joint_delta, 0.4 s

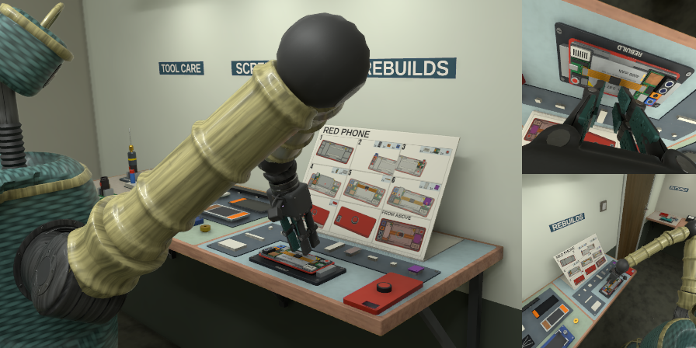R joints 151 43 37 133 -81 -54 70, 594 -184 57, 35 2 -94, -7 100 0, 24. Torso joints 443. Camera -222 -1063 494, 61 76 -23, 77 -63 -4

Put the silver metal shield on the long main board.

R470499499433494504448506
